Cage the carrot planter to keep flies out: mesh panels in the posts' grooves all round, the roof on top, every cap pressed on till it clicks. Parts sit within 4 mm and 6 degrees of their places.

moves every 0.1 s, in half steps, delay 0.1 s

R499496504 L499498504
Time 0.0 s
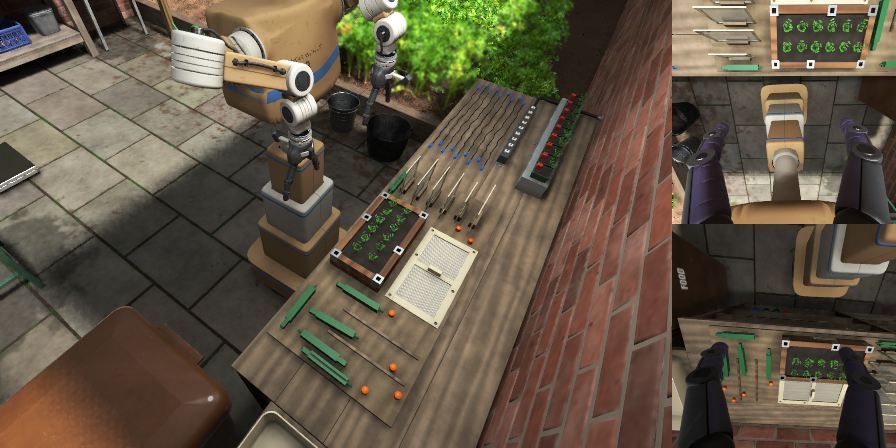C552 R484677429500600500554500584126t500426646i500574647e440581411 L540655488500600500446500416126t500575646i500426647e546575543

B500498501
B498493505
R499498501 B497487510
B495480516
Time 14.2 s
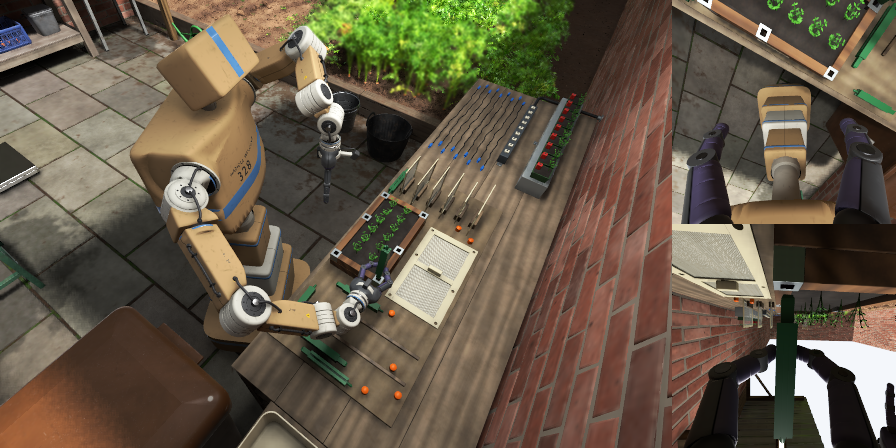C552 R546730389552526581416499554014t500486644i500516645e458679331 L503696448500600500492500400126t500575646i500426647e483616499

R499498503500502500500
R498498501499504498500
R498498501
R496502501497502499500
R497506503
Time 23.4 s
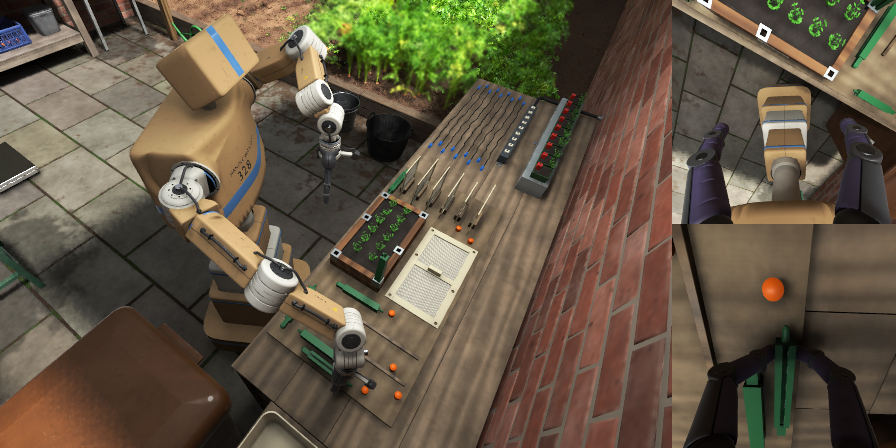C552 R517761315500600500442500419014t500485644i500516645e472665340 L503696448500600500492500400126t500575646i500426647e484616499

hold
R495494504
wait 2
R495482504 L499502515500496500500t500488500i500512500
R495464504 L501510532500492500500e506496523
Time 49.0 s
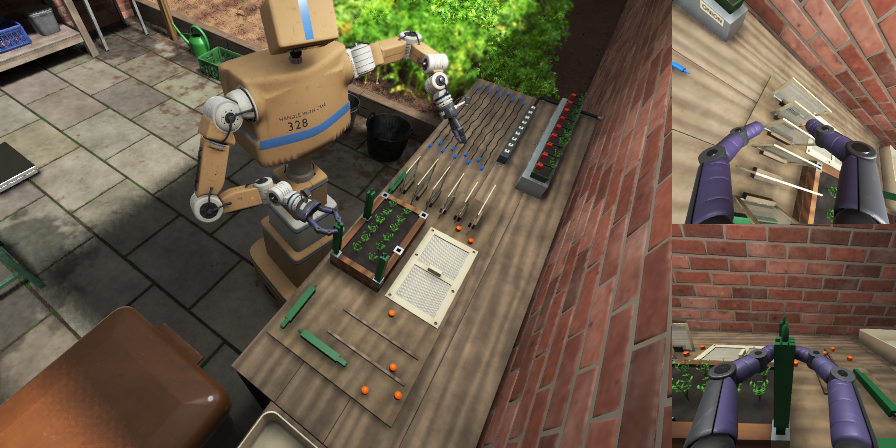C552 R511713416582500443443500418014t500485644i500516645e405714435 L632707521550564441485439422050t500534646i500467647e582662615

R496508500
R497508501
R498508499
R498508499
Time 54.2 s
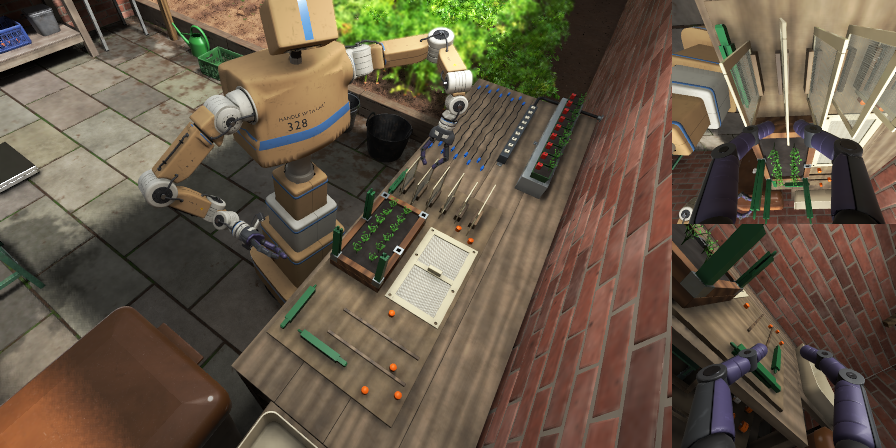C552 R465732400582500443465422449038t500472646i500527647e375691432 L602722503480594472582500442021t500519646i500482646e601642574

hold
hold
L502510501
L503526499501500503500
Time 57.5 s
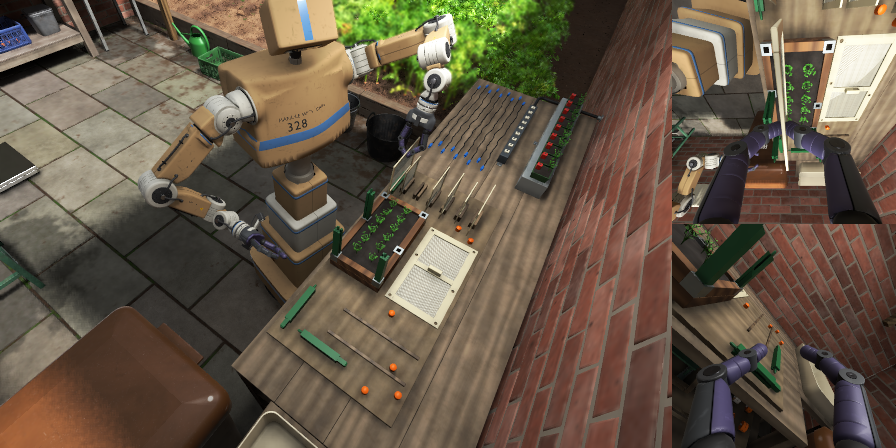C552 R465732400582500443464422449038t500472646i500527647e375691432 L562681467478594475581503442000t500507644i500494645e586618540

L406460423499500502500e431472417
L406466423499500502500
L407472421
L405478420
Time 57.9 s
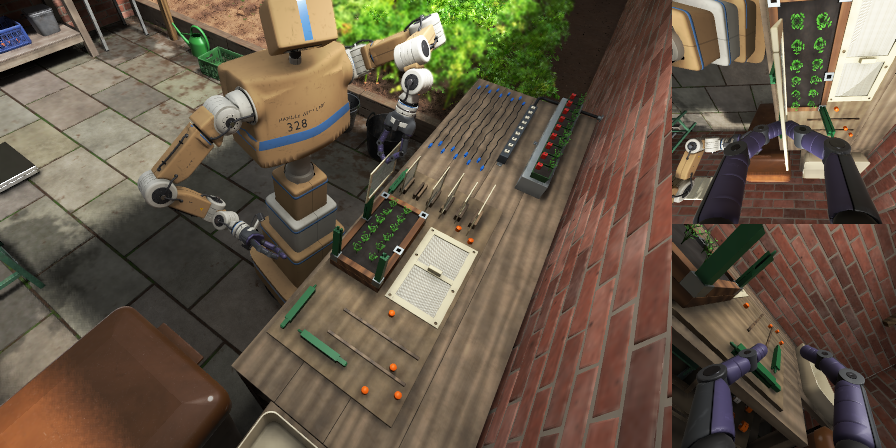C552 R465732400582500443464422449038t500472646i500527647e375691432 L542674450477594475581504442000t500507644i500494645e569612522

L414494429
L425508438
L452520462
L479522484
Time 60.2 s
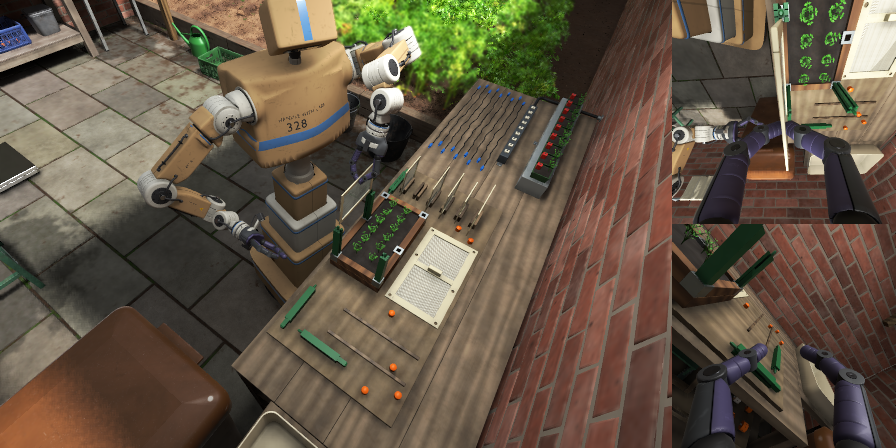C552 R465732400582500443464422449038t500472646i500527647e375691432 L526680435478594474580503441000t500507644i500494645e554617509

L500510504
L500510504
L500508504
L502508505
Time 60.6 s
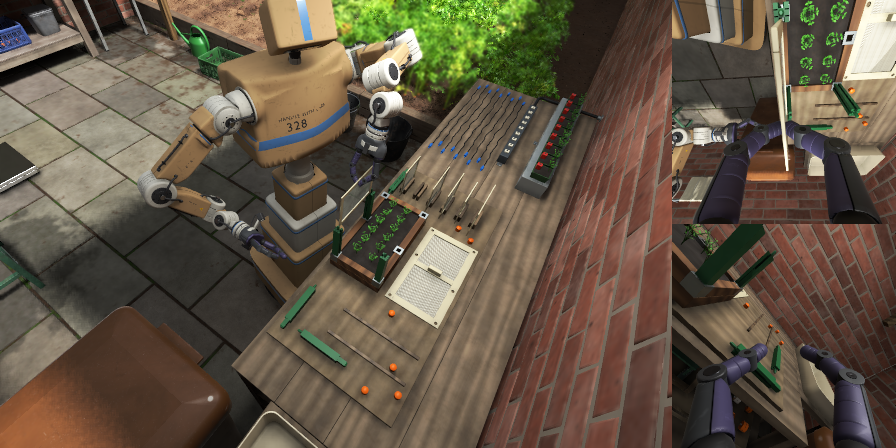C552 R465732400582500443464422449038t500472646i500527647e375691432 L526682435478594474581503441000t500507644i500494645e555618508

L502508505
L500508504
L500510504
L500510504
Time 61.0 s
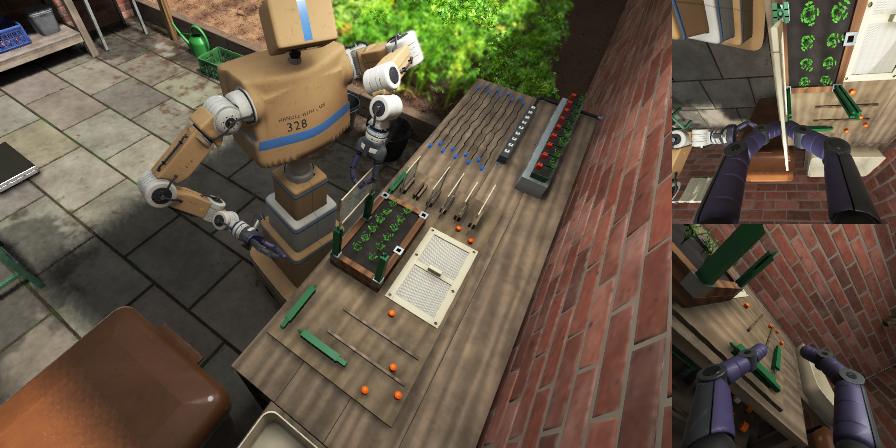C552 R465732400582500443464422449038t500472646i500527647e375691432 L526685435478594474581503441000t500507644i500494645e557619508

L500506504
hold
hold
hold
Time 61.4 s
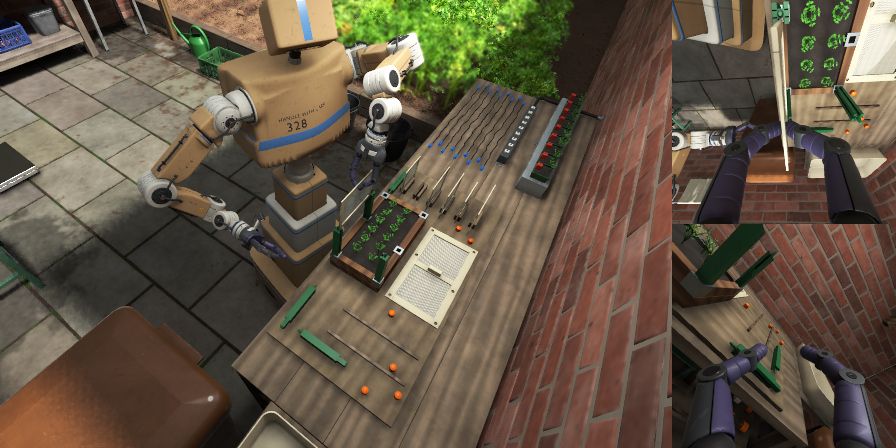C552 R465732400582500443464422449038t500472646i500527647e375691432 L526686435478594474581503441000t500507644i500494645e557620508

L500510504
L500524504
L500546504
L500560504
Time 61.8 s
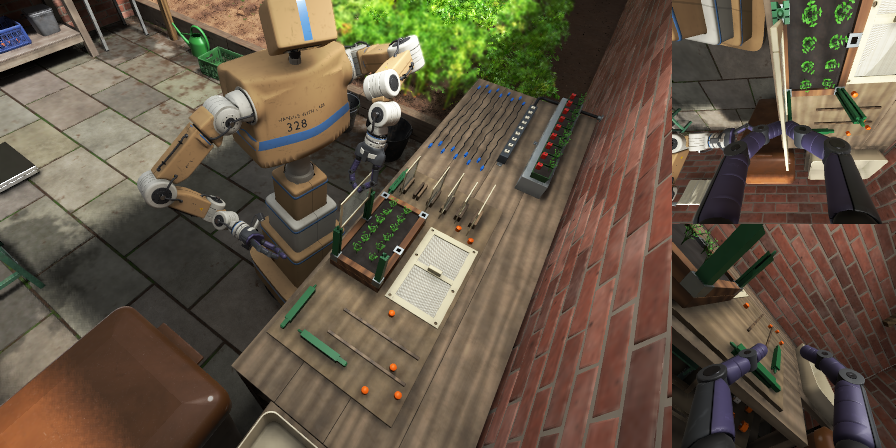C552 R465732400582500443464422449038t500472646i500527647e375691432 L526692435478594474581503441000t500507644i500494645e559623507

L500570504
L501570503
L500570504
L500564504
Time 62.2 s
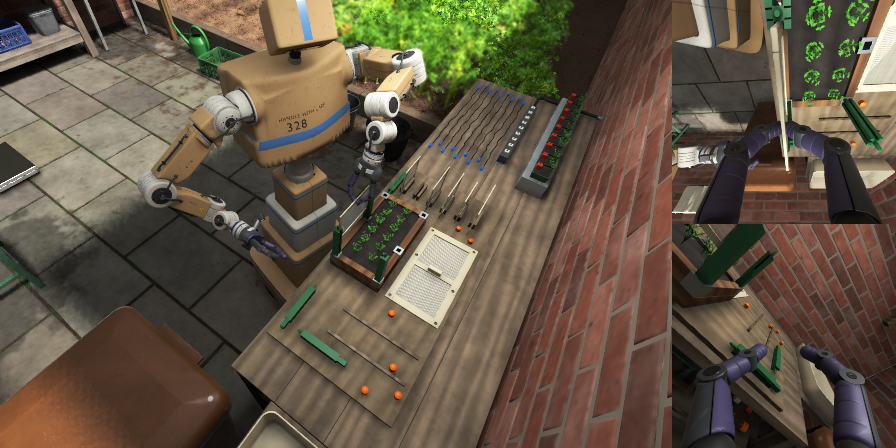C552 R465732400582500443464422449038t500472646i500527647e375691432 L526705435478594475581503441000t500507644i500494645e562630505

L500550504
L501534503e497518492
L500522504e497506496
L500514504t500473483i500540469e497506496
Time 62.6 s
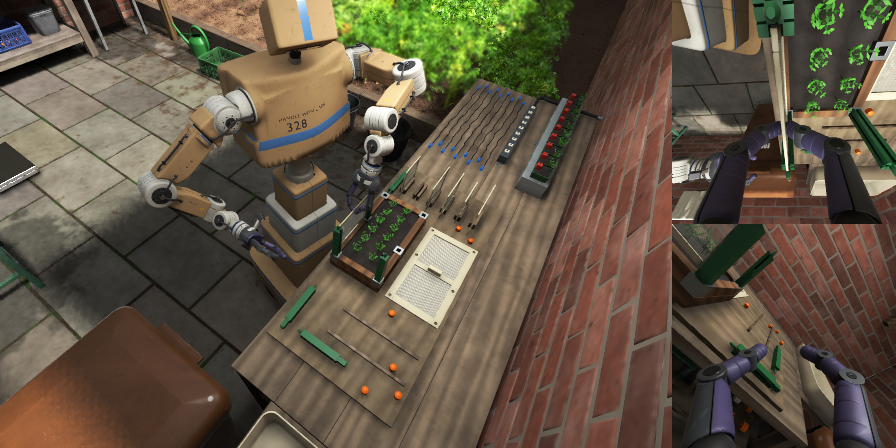C552 R465732400582500443464422449038t500472646i500527647e375691432 L526715435478594475581503441000t500507644i500494645e563636503

L500506504t500490495i500516492e499508497
Lt500501500i500499500
Lt500503500i500497500
Lt500505500i500496500
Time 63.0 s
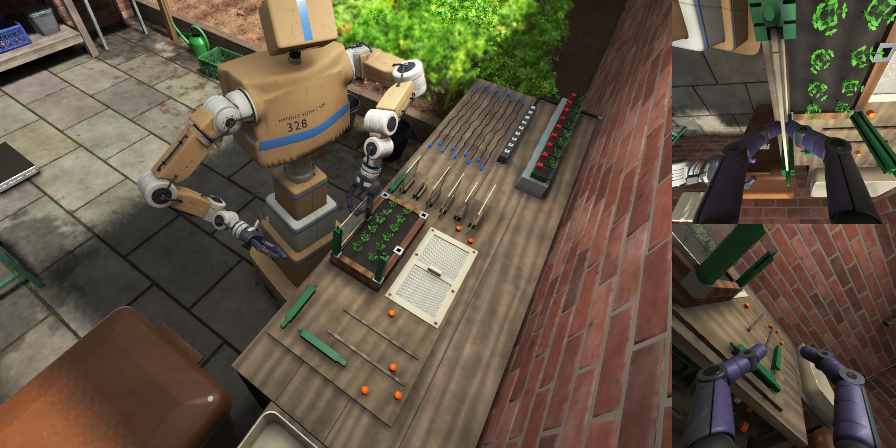C552 R465732400582500443464422449038t500472646i500527647e375691432 L526717436478594474581503441001t500510645i500491646e563637503

Lt500511501i500489500
Lt500511501i500489500
Lt500506501i500492501
L501498503
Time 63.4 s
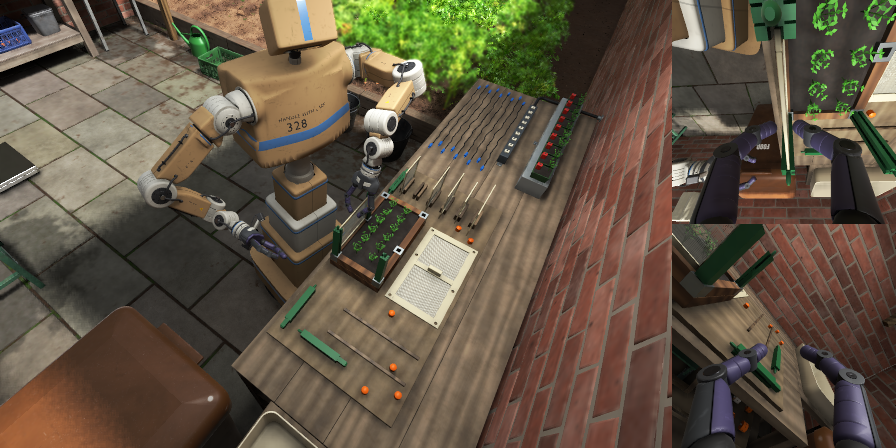C552 R465732400582500443464422449038t500472646i500527647e375691432 L526717436478594474581503441020t500520646i500483646e563637503

hold
hold
hold
L500484504
L500466504
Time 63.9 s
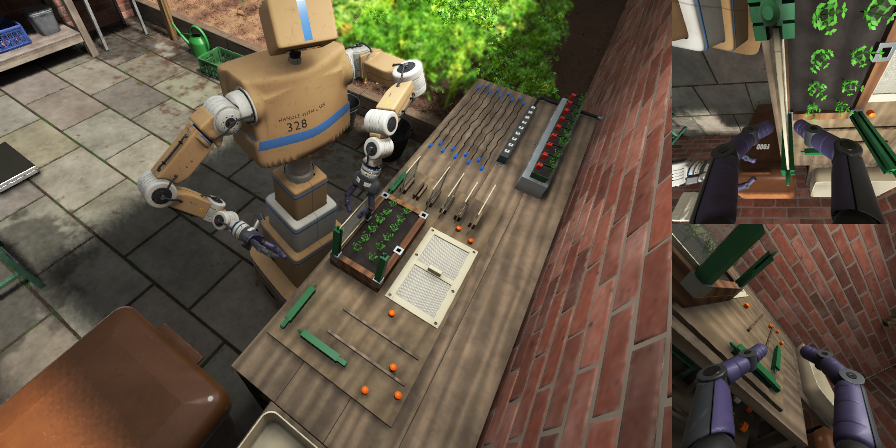C552 R465732400582500443464422449038t500472646i500527647e375691432 L526716436478594474581503441022t500520646i500481647e563637503

L502444505
L510434511
L541442530
L573458552
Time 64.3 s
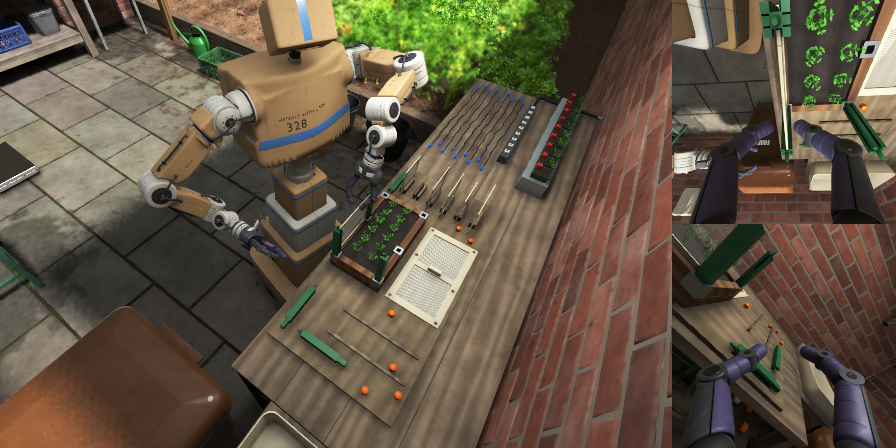C552 R465732400582500443464422449038t500472646i500527647e375691432 L530705438478594474581503441022t500520646i500481647e566630507

L595478566498498499500
L605492573
L608504575
L607510574e561502577
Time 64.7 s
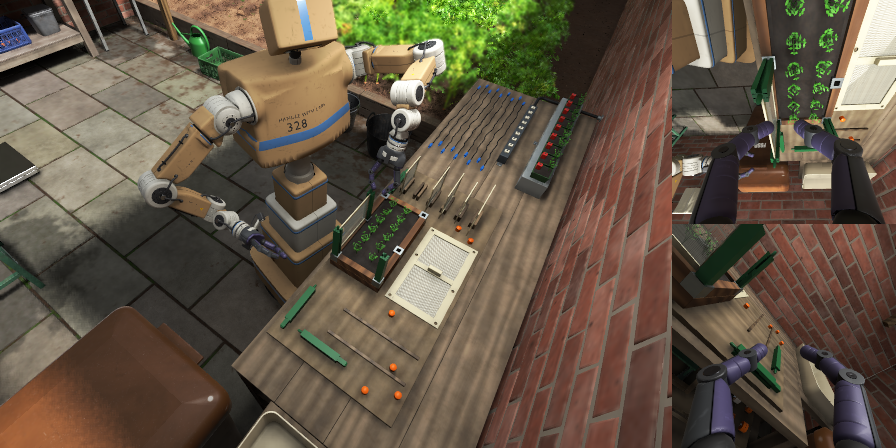C552 R465732400582500443464422449038t500472646i500527647e375691432 L551702452479594472581501442022t500520646i500481647e583629523

L607516574
L607518574501500498500
L607520574
L607522574
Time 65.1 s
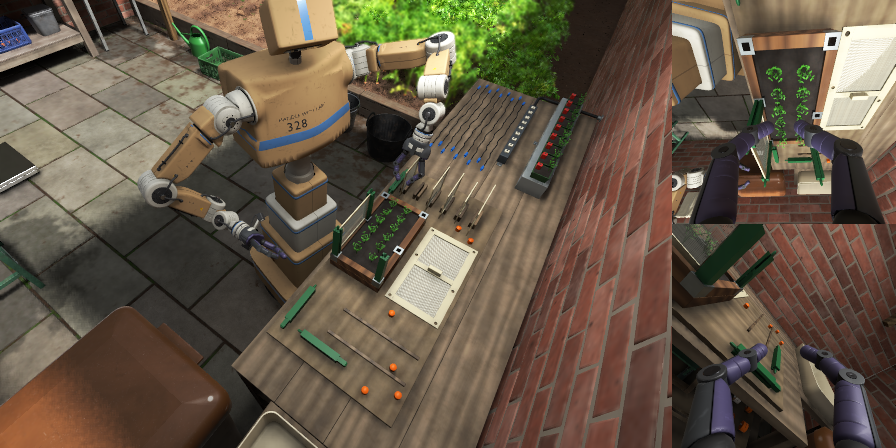C552 R465732400582500443464422449038t500472646i500527647e375691432 L574707467479594473581501442022t500520646i500481647e594631541

L605524573
L604528571499498497500
L606532572e517518554
L599534571e511514543
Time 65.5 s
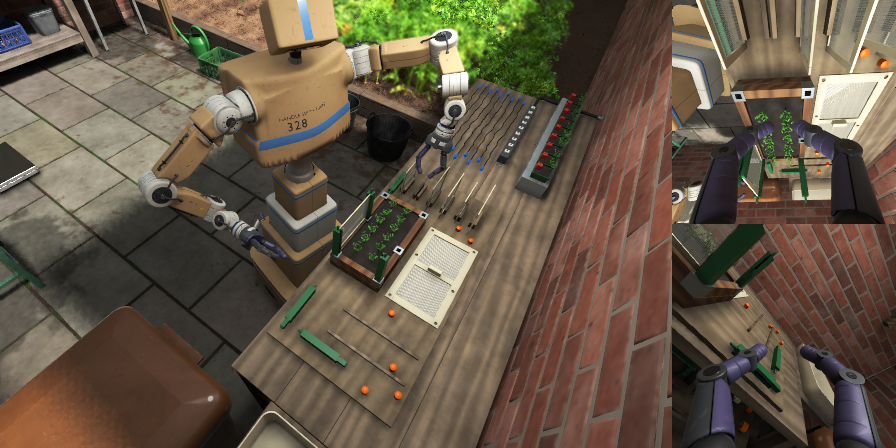C552 R465732400582500443465422449038t500472646i500527647e375691432 L596713482480594472582500442022t500520646i500481647e599635555

L593534566
L578534554
L556530540
L531524523
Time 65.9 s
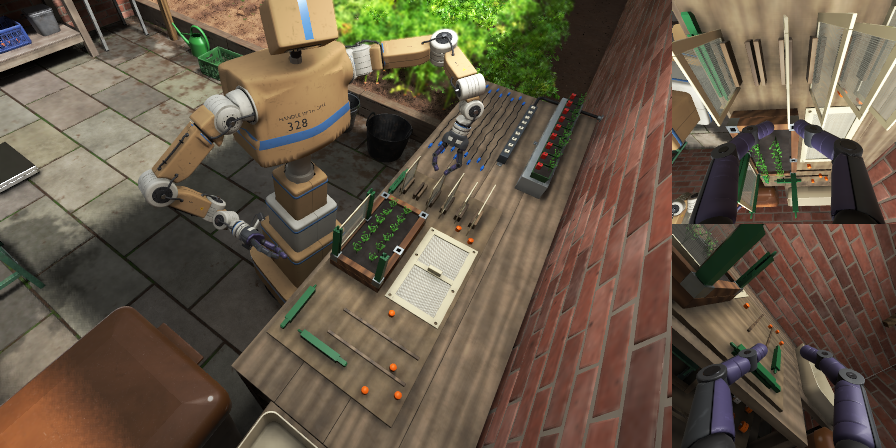C552 R465732400582500443465422449038t500472646i500527647e375691432 L613721494480594472582500442022t500520646i500481647e601639560

L511510510
L501502503
hold
hold
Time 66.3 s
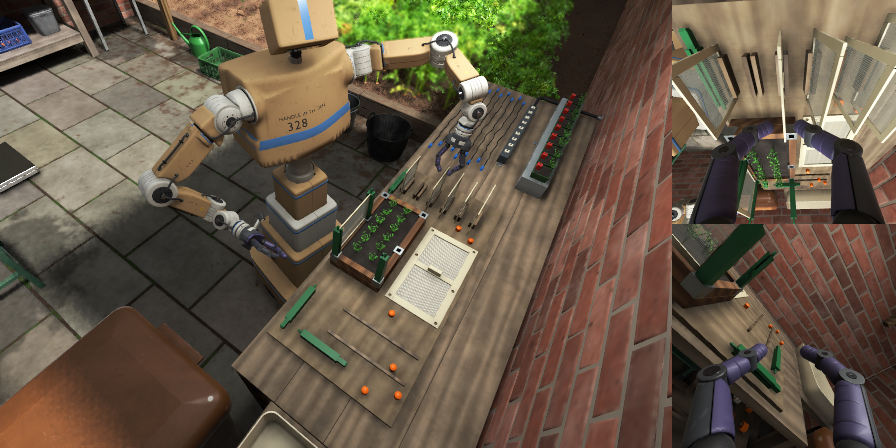C552 R465732400582500443464422449038t500472646i500527647e375691432 L615722495480594472582500442022t500520646i500481647e601640560

hold
hold
L498496499
L496496498
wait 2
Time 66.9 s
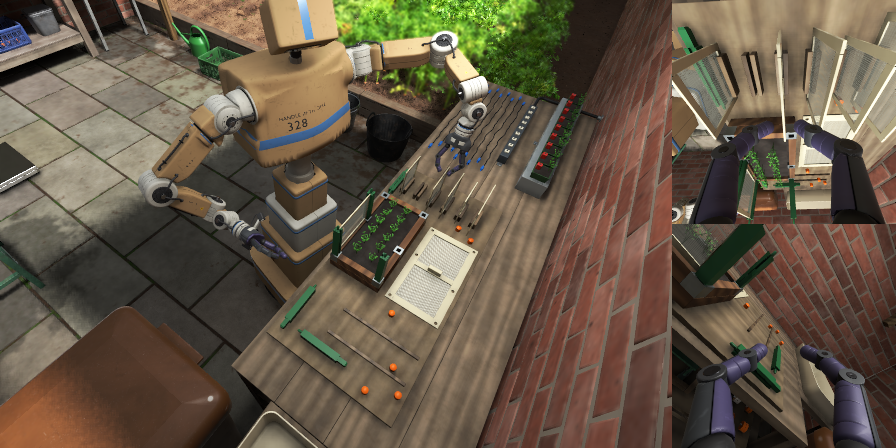C552 R465732400582500443465422449038t500472646i500527647e375691432 L615722494480594472582500442022t500520646i500481647e601640560

hold
L497512501
L497526501498500499500
L496538503
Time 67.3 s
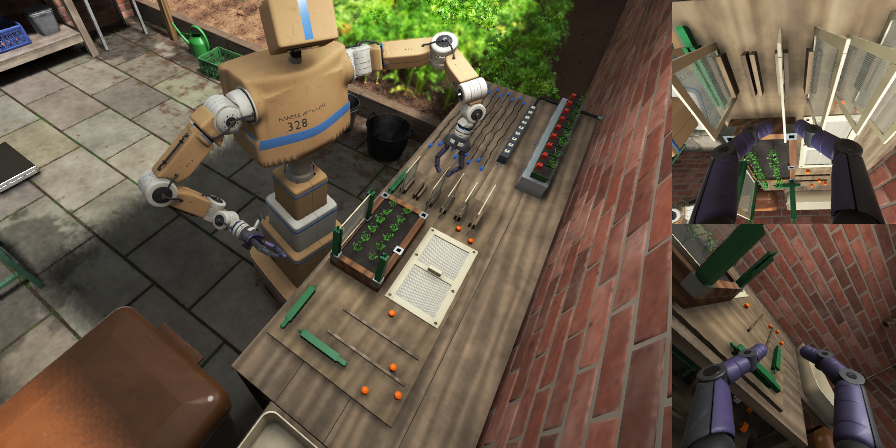C552 R465732400582500443464422449038t500472646i500527647e375691432 L614724494480594472582500442022t500520646i500481647e601641560

L496542503t500495500i500506500
L498536504
L499524502t500495500i500506499
L499512502t500495500i500506499
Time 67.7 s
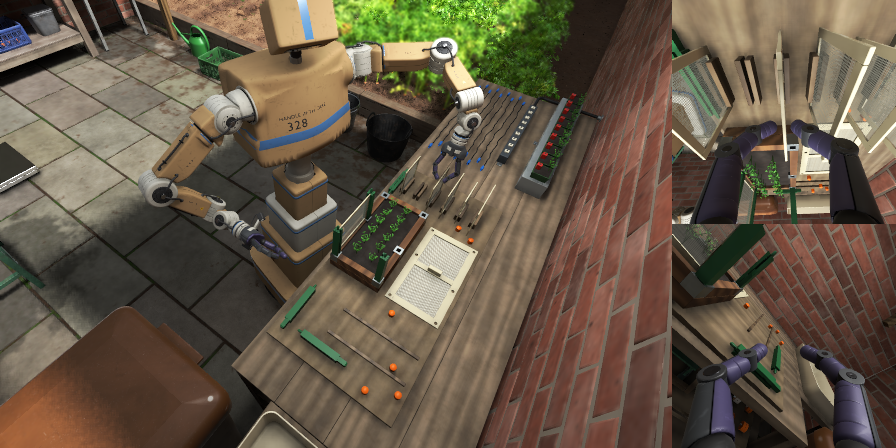C552 R465732400582500443465422449038t500472646i500527647e375691432 L614733494481594472582500442013t500515646i500486647e602646559

Lt500495500i500506500
Lt500495500
Lt500495500i500505500
Lt500495500i500506500
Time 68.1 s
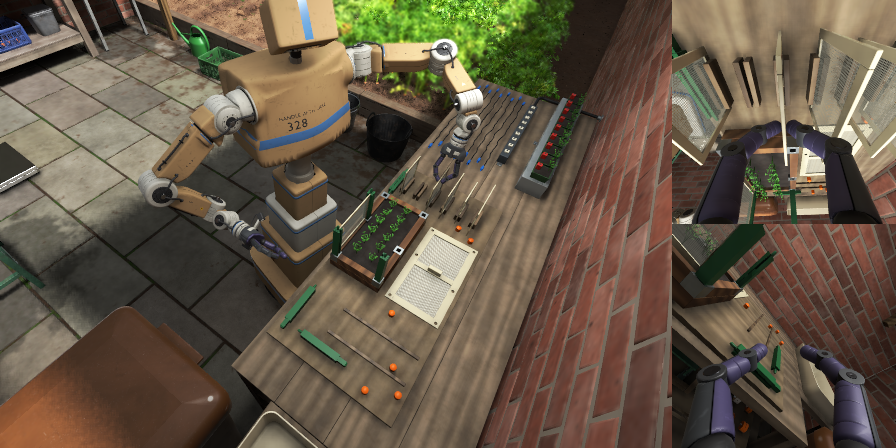C552 R465732400582500443465422449038t500472646i500527647e375691432 L614734494481594472582499442002t500509646i500491647e602646559

Lt500494497i500511495
Lt500480488i500532480
Lt500467476i500546460
L497496501t500464472i500548454
L497486501i500548455
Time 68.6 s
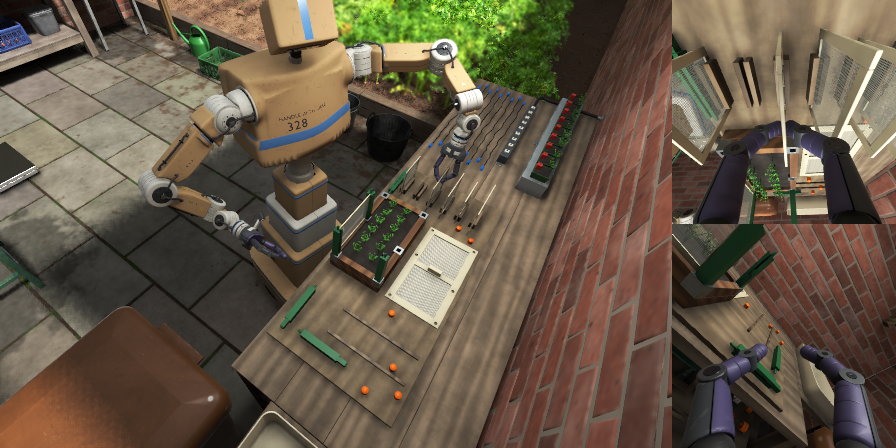C552 R465732400582500443464422449038t500472646i500527647e375691432 L614734494481594472582499442000t500507645i500493646e602646559

L499472502
L499452502t500466474
L498436504
L489426510
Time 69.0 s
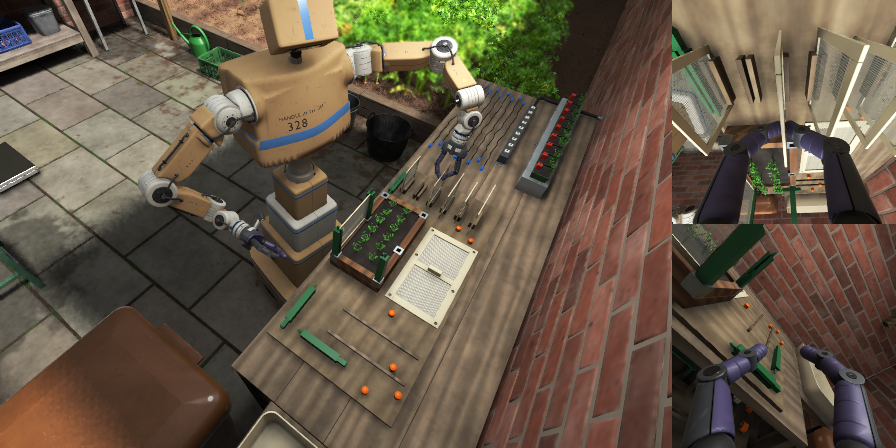C552 R465732400582500443464422449038t500472646i500527647e375691432 L614727494481594471582499442000t500506644i500493646e601642561

L477420520e491456529
L462412533
L448410544
L446420545
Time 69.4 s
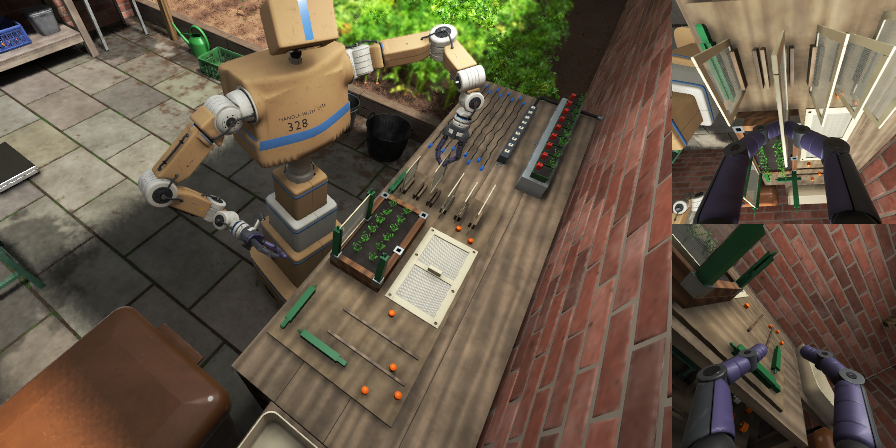C552 R465732400582500443464422449038t500472646i500527647e375691432 L609710499481594471582499443000t500506644i500493646e599634571

L451434543
L466456530
L478472518
L489488510
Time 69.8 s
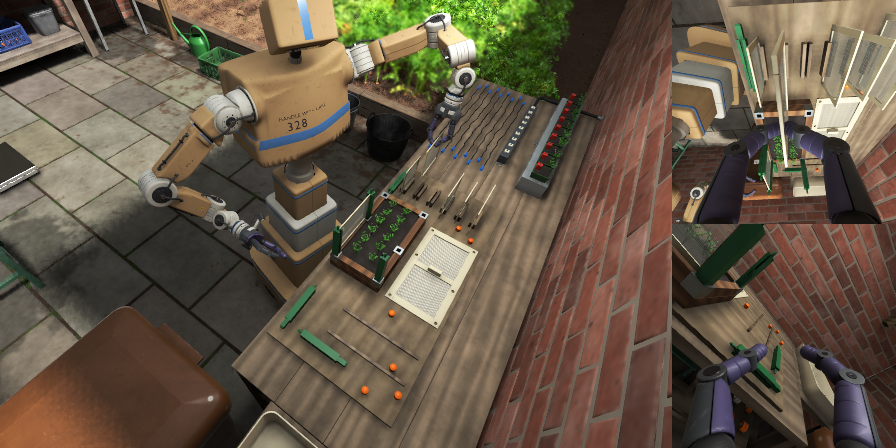C552 R465732400582500443464422449038t500472646i500527647e375691432 L600698506481594471582499443000t500506644i500493646e597631579

L494494504
hold
hold
hold
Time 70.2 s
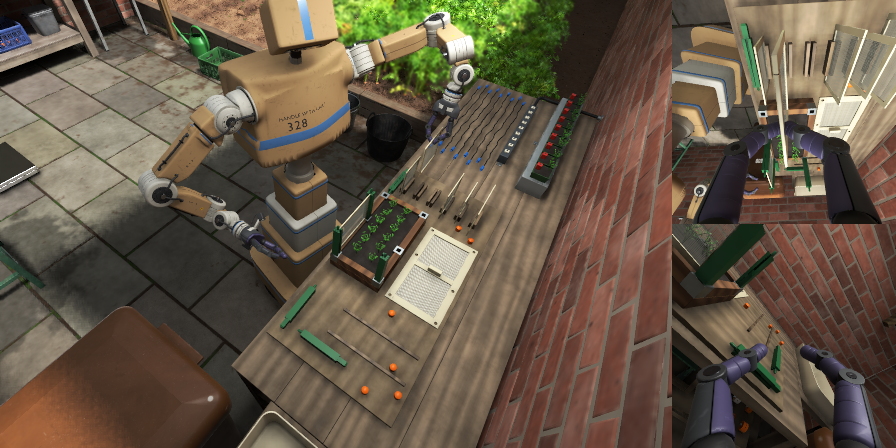C552 R465732400582500443464422449038t500472646i500527647e375691432 L599697507481594471582499442000t500506644i500493646e597631579

B501495500
B504487500
B506477500
B509467500
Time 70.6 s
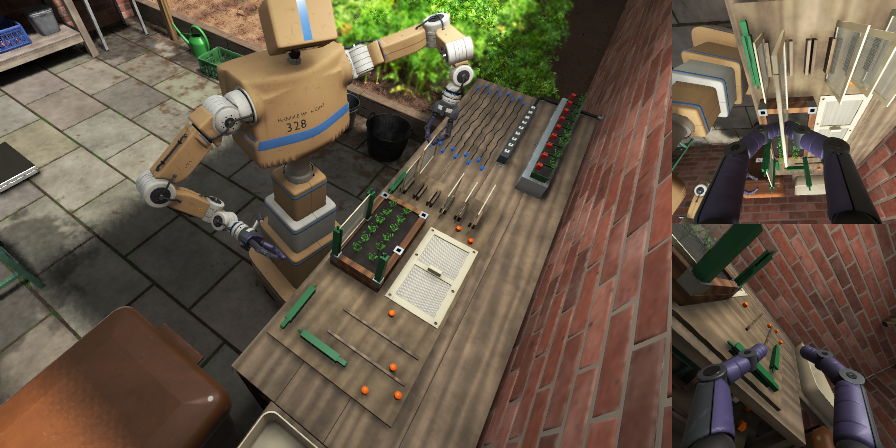C552 R463731396582500443465422449038t500472646i500527647e372691427 L597698503480594471582500442000t500506644i500493646e594631574

B511459500
B513450499
B514444499
B516439500
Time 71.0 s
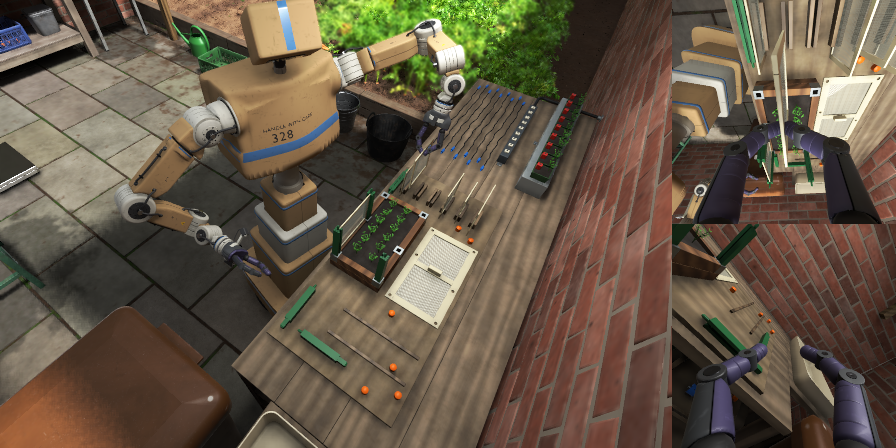C552 R450732379582500442464422449038t500472646i500527647e360691410 L584697485480594471582499442000t500506644i500493646e582631557

B517436500
B518433499
Lt500466475i500549454 B518432499
B518434500
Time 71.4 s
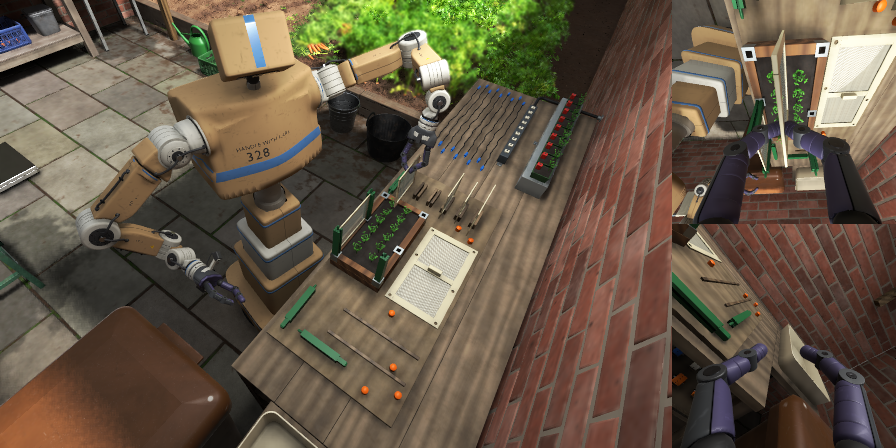C552 R433732355582500442464422449038t500472646i500527647e343691387 L568697461480594472582499442000t500506644i500493646e565631533

B517435500
B516437499
B515443499
B514448500
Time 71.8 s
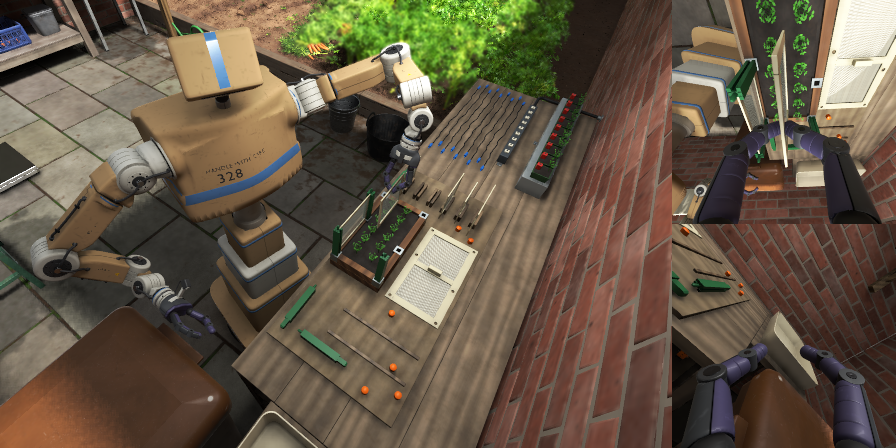C552 R417732333582500442464422449038t500472646i500527647e328691365 L551697439481594472581499442000t500506644i500493646e550631511

B512455500
B509465500
B507472500
B505482500
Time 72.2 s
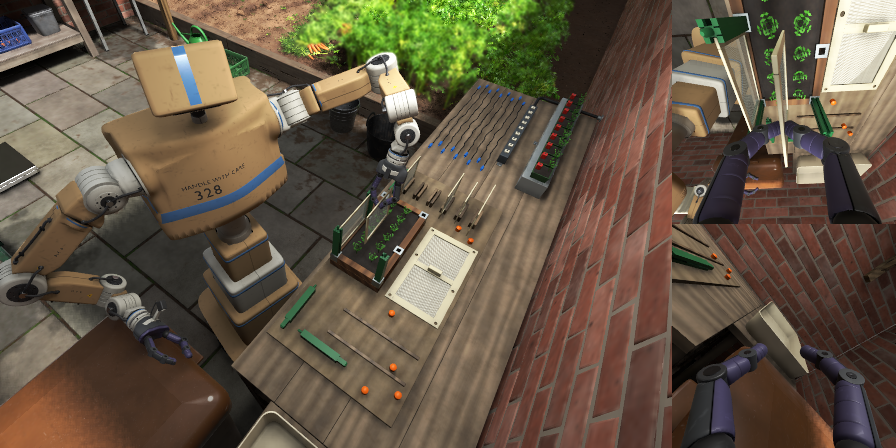C552 R408732319582500442464422449038t500472646i500527647e318691351 L542697425481594472581499442000t500506644i500493646e540631498

hold
hold
hold
hold
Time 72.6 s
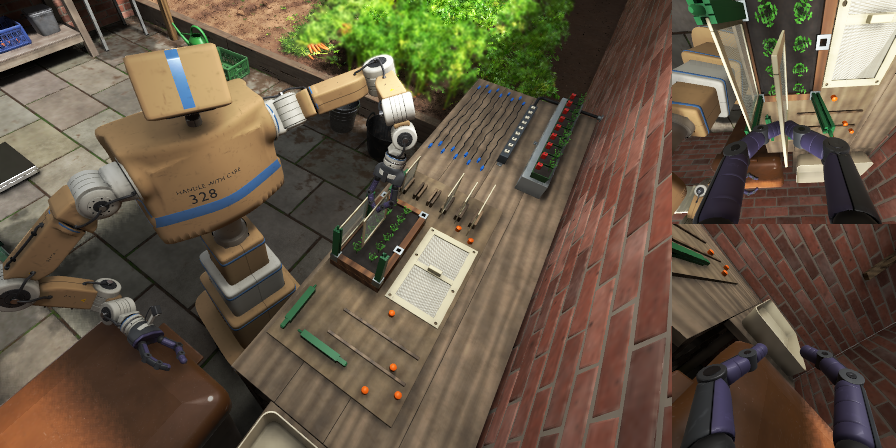C552 R407732318582500442464422449038t500472646i500527647e317691349 L541697424480594471582499442000t500506644i500493646e539631496

L496496498
hold
hold
hold
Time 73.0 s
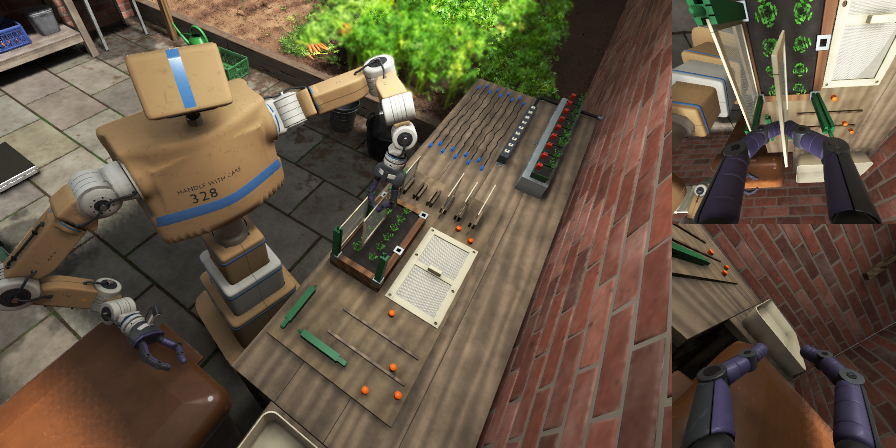C552 R407732317582500442464422449038t500472646i500527647e317691349 L541697423480594472581499442000t500506644i500493646e539631496

E501500
E516498
E545494
E579489
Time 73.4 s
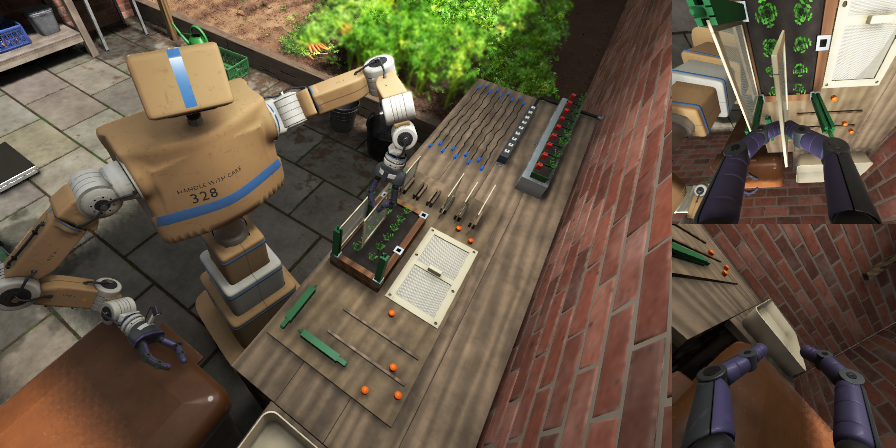C552 R407732318582500442464422449038t500472646i500527647e317691349 L541697424480594472581499442000t500506644i500493646e539631496

E608485
E622483
E618484
E596487
